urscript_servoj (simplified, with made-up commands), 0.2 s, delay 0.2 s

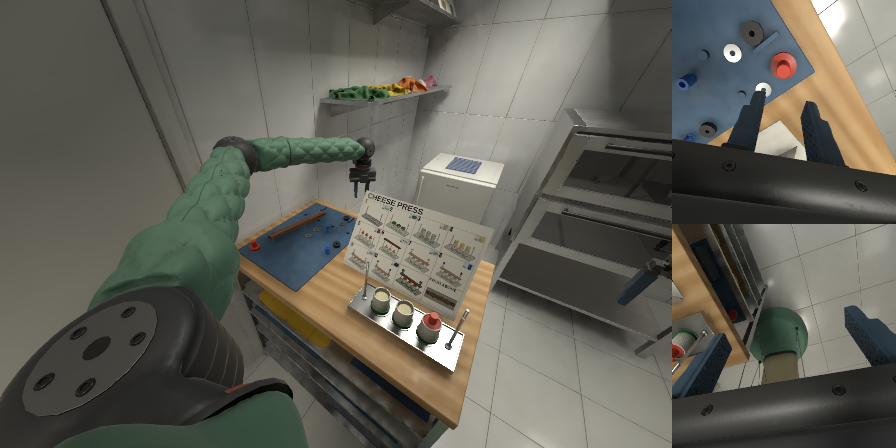R joints 92 53 -81 119 -84 98 -114, 669 -213 1200, 0 0 -100, 0 -100 0, 110. L joints 97 58 -104 73 -85 83 61, 889 594 1068, 0 0 -100, 72 -69 0, 36. Torso joints 765. Base. Head 42 34. Camera 130 61 1542, 61 55 -57, 67 -74 -1
right: servoj([1.6134, 0.9241, -1.4183, 2.0711, -1.4644, 1.7176, -1.9840])
right: rq_move(0)
left: servoj([1.6854, 1.0083, -1.8126, 1.2777, -1.4767, 1.4446, 1.0627])
left: rq_move(172)
set_torso([0.765])
set_base([0.000, 0.000, 0.0000])
set_head([0.7328, 0.5971])

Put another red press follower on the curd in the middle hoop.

right: servoj([1.6149, 0.9240, -1.4174, 2.0710, -1.4627, 1.7189, -1.9837])
left: servoj([1.6107, 0.9963, -1.8300, 1.2629, -1.4880, 1.3533, 1.0621])
set_torso([0.764])
set_base([0.000, 0.000, 0.0002])
